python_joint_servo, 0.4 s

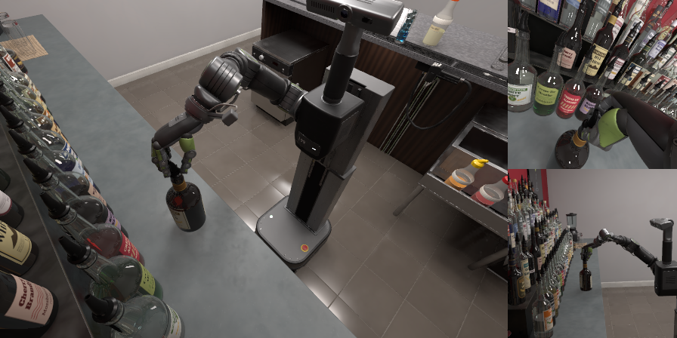R joints 132 21 79 64 87 82 -105, 608 -35 229, 23 21 -95, 88 -47 10, 20, tips 16 32 113, 26 67 113, 7 69 115, -11 61 111, -28 63 99. Torso joints 791. Camera 723 324 650, -45 -45 -77, -73 68 3
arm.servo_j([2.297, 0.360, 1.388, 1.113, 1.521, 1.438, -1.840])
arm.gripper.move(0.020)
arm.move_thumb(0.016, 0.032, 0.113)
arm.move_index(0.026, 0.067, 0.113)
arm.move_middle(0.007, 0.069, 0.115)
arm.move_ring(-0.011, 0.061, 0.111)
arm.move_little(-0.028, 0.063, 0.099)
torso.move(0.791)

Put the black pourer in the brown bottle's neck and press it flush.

arm.servo_j([2.308, 0.350, 1.393, 1.094, 1.524, 1.447, -1.852])
arm.gripper.move(0.003)
arm.move_thumb(0.017, 0.040, 0.112)
arm.move_index(0.025, 0.063, 0.113)
arm.move_middle(0.007, 0.066, 0.114)
arm.move_little(-0.027, 0.063, 0.099)
